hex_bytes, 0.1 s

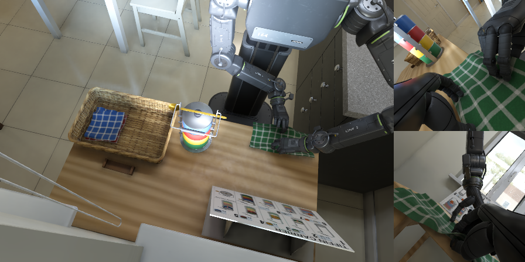R 426 1063 502, 4 74 -67, 4 -67 -74, 1, tips 14 34 103, 20 47 104, 6 49 104, -8 36 47, -18 35 43. L 409 1049 409, -3 100 1, 96 3 -27, 45, tips 13 -10 104, 20 -68 105, 5 -68 105, -8 -34 55, -18 -32 50. Base. Camera 1069, 4 91 42, 100 -4 0

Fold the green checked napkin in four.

800800800800800800FEB8008008008008008008008008008008008008008008008007FF8108008008006E8800800800800800800800800800800800800800800800800800800
